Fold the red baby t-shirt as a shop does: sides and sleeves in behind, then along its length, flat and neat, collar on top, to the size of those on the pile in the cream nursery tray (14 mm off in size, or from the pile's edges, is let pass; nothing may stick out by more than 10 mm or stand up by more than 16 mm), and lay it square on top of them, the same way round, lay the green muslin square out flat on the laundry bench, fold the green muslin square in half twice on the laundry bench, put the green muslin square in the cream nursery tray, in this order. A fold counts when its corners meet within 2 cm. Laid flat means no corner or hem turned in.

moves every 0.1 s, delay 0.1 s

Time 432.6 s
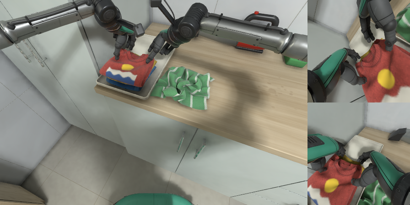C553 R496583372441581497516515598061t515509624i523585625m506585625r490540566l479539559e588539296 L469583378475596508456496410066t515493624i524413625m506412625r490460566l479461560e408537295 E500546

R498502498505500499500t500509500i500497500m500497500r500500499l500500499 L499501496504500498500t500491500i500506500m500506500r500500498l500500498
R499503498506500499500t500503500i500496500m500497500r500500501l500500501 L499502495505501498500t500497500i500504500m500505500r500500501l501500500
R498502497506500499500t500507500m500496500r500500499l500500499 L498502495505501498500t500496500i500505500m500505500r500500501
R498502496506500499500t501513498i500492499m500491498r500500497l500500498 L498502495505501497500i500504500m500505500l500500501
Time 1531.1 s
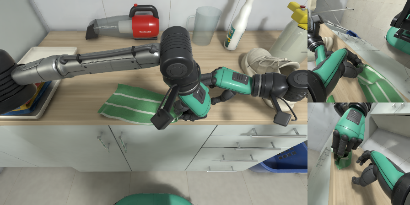C552 R537588328450584522423446534049t515515624i523579625m506579625r490540566l479539559e625548243 L518588311475590535409466522000t515460623i523446625m505448624r490457556l478459551e427548300 E500546

L498500495499501499500
L497499494499502499500
L497499494
L497500494499502500500
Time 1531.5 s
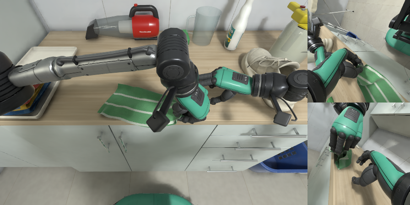C552 R537588328450584522423446534049t515515624i523579625m506579625r490540566l479539559e625548243 L517588309477591534409467525000t515460623i523446625m505448624r490457556l478459551e425548300 E500546

L496500493499503499500
L496500492499502499500
L496500492498502499500
L496499492498503499500
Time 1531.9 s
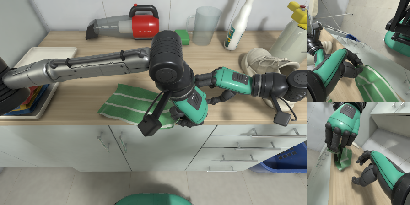C552 R537588328450584522423445534049t515515624i523579625m506579625r490540566l479539559e625548243 L516588306479592534409469528000t515460623i523446625m505448624r490457556l478459551e423549299 E500546

L496499492499503499500
L497500491499502499500
L496500491499502499500
L496500492498503499500
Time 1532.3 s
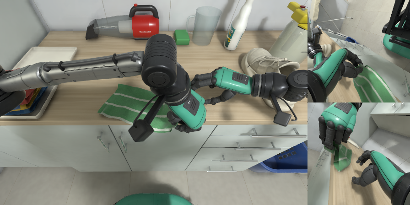C552 R537588328450584522423446534049t515515624i523579625m506579625r490540566l479539559e625548243 L514588302481593532410471532000t515460623i523446625m505448624r490457556l478459551e421550298 E500546

L496501492498503499500
L496502492498502499500
L496503492499502499500
L497503493499502499500e495499498
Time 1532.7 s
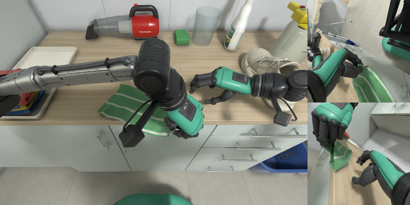C552 R537588328450584522423446534049t515515624i523579625m506579625r490540566l479539559e625548243 L513588299484594531411473536000t515460623i523446625m505448624r490457556l478459551e418551297 E500546

L497503493499502500500
L497502493499502500500
L497503494499502499500
L497503495499502499500
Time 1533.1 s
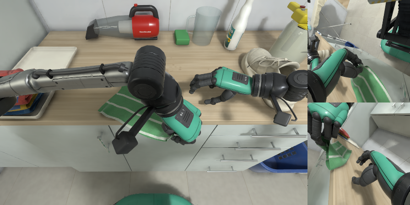C552 R537588328450584522423446534049t515515624i523579625m506579625r490540566l479539559e625548243 L511590296486594530412474539000t515460623i523446625m505448624r490457556l478459551e416551296 E500546

L497503495499502499500
L498502495
L499501497499501500500
hold
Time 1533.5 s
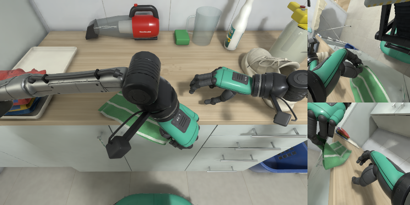C552 R537588328450584522423446534049t515515624i523579625m506579625r490540566l479539559e625548243 L510591294488595529412476542000t515460623i523446625m505448624r490457556l478459551e414552295 E500546

hold
hold
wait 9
L500498500
L500495500
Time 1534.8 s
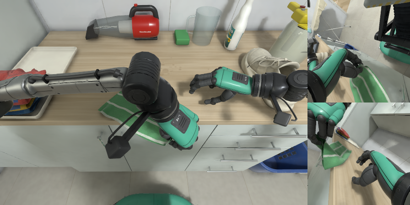C552 R537588328450584522423446534049t515515624i523579625m506579625r490540566l479539559e625548243 L510591293488595529413476542000t515460623i523446625m505448624r490457556l478459551e414552295 E500546

L500494500499499499500
L500493501
L500493501499500499500
L500493501499500499500
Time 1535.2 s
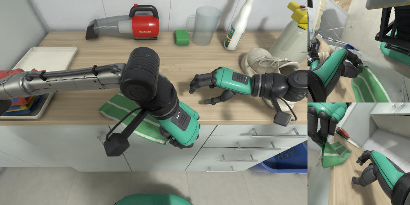C552 R537588328450584522423446534049t515515624i523579625m506579625r490540566l479539559e625548243 L510589294489595528412477542000t515460623i523446625m505448624r490457556l478459551e414552295 E500546

L499493502499499499500
L499492503498499499500
L500491503
L500491503499500499500
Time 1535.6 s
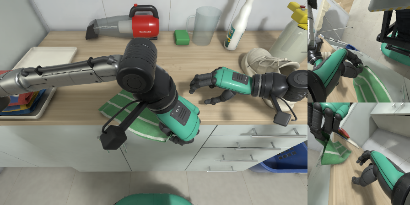C552 R537588328450584522423446534049t515515624i523579625m506579625r490540566l479539559e625548243 L510586294490596526411480542000t515460623i523446625m505448624r490457556l478459551e414551295 E500546

L500491503499500499500
L500492504499499499500
L500492504498499499500
L499491505498499499500
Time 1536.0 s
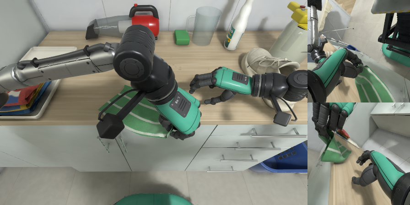C552 R537588328450584522423446534049t515515624i523579625m506579625r490540566l479539559e625548243 L510582296491597524411481542000t515460623i523446625m505448624r490457556l478459551e414550295 E500546

L499491506498499498500
L500491508498499498500
L500491510498499498500
R500500500500501500500 L500491512498499498500
